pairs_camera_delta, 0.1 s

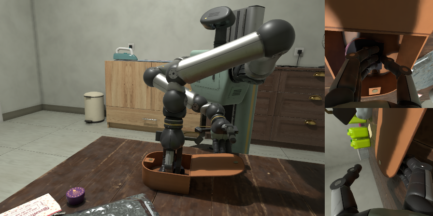R 213 139 656, -3 52 -85, -1 85 52, 84, tips 0 -52 145, 23 50 147, 0 50 147, -23 50 147. L 24 209 662, -7 99 8, -19 6 -98, 3, tips 0 11 145, 23 -9 146, 0 -9 146, -23 -9 146. Camera 379, 3 -97 -23

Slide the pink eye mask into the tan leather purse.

R: position x=+0 y=+1 z=+0 rotation rx=+0.1 ry=+0.0 rz=+0.0 grip=+1 thumb thumb_x=+0 thumb_y=+0 thumb_z=+0 index index_x=+0 index_y=+1 index_z=+0 middle middle_x=+0 middle_y=+1 middle_z=+0 ring ring_x=+0 ring_y=+1 ring_z=+0 | L: position x=+0 y=+10 z=+1 rotation rx=+0.1 ry=+0.0 rz=+0.0 grip=+6 thumb thumb_x=+0 thumb_y=+1 thumb_z=+0 index index_x=+0 index_y=-5 index_z=+2 middle middle_x=+0 middle_y=-4 middle_z=+3 ring ring_x=+0 ring_y=-3 ring_z=+2
